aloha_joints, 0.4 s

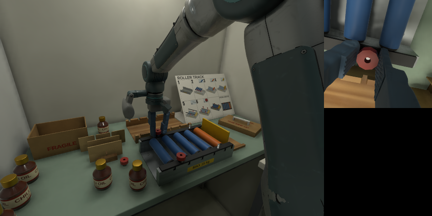R joints 2 17 102 0 60 3, 534 -20 72, 0 0 -100, 9 100 0, 28. Torso joints 22. Base. Camera 60 212 377, 82 -46 -34, -48 -88 3
[0.038, 0.302, 1.788, -0.005, 1.052, 0.053, 0.32, 0.022, 0.000, 0.000, 0.000]

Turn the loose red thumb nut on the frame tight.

[0.052, 0.325, 1.754, -0.004, 1.058, 0.994, 0.20, 0.022, 0.000, 0.000, 0.000]
